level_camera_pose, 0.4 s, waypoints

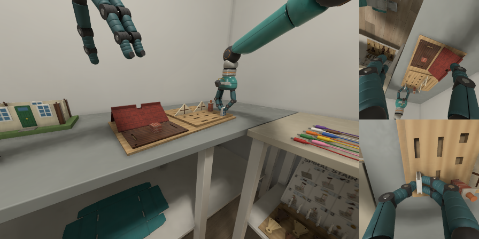R 222 128 588, -2 100 3, -61 -3 79, 6, tips 0 -12 145, 12 11 146, -12 12 146. L -137 -51 262, 14 97 21, -82 0 57, 126, tips 0 75 145, 12 -74 147, -12 -74 147. Base. Head -46 18. Camera 187, 0 31 95, 100 0 0
R555532397498600503439497579006t500500500i500500500m500500500 L466487316514597521418500557126t500500500i500500500m500500500 B500500500 E500500

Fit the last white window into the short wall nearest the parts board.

R555527397498600503438497578000t500507497i500495498m500495498
